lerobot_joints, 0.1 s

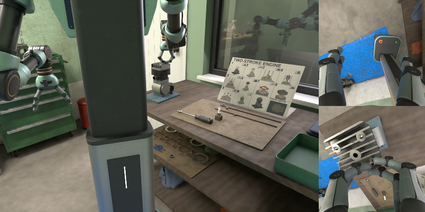R joints 42 17 61 12 -103 73, 626 -397 237, 0 1 -100, 15 -99 -1, 0, tips 0 -9 130, 12 11 132, -12 -2 127. L joints -29 17 132 16 -101 102, 276 257 165, -1 -1 -100, 0 -100 1, 126, tips 0 75 145, 12 -74 147, -12 -74 147. Torso joints 873. Base. Camera -727 12 540, 89 -23 -40, -26 -97 -2
{"right_j1.pos": 41.9, "right_j2.pos": 16.5, "right_j3.pos": 61.4, "right_j4.pos": 12.4, "right_j5.pos": -103.1, "right_j6.pos": 73.5, "right_grip.pos": 0, "right_thumb_x.pos": 0.0, "right_thumb_y.pos": -9.3, "right_thumb_z.pos": 129.5, "right_index_x.pos": 11.5, "right_index_y.pos": 11.4, "right_index_z.pos": 131.9, "right_middle_x.pos": -11.5, "right_middle_y.pos": -1.5, "right_middle_z.pos": 126.7, "left_j1.pos": -28.7, "left_j2.pos": 17.2, "left_j3.pos": 131.9, "left_j4.pos": 16.4, "left_j5.pos": -100.8, "left_j6.pos": 101.8, "left_grip.pos": 100, "left_thumb_x.pos": 0.0, "left_thumb_y.pos": 75.1, "left_thumb_z.pos": 145.5, "left_index_x.pos": 11.5, "left_index_y.pos": -74.1, "left_index_z.pos": 146.5, "left_middle_x.pos": -11.5, "left_middle_y.pos": -74.1, "left_middle_z.pos": 146.5, "t1.pos": 872.7, "forward.pos": 0.0, "left.pos": 0.0, "turn_left.pos": 0.0}

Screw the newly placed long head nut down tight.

{"right_j1.pos": 42.0, "right_j2.pos": 16.4, "right_j3.pos": 61.2, "right_j4.pos": 12.0, "right_j5.pos": -103.1, "right_j6.pos": 87.9, "right_grip.pos": 0, "right_thumb_x.pos": 0.0, "right_thumb_y.pos": 8.5, "right_thumb_z.pos": 116.3, "right_index_x.pos": 11.5, "right_index_y.pos": -9.7, "right_index_z.pos": 118.7, "right_middle_x.pos": -11.5, "right_middle_y.pos": -7.3, "right_middle_z.pos": 121.4, "left_j1.pos": -28.7, "left_j2.pos": 17.0, "left_j3.pos": 132.0, "left_j4.pos": 16.3, "left_j5.pos": -100.9, "left_j6.pos": 101.7, "left_grip.pos": 100, "left_thumb_x.pos": 0.0, "left_thumb_y.pos": 75.1, "left_thumb_z.pos": 145.5, "left_index_x.pos": 11.5, "left_index_y.pos": -74.1, "left_index_z.pos": 146.5, "left_middle_x.pos": -11.5, "left_middle_y.pos": -74.1, "left_middle_z.pos": 146.5, "t1.pos": 872.6, "forward.pos": -0.1, "left.pos": -0.1, "turn_left.pos": 0.0}
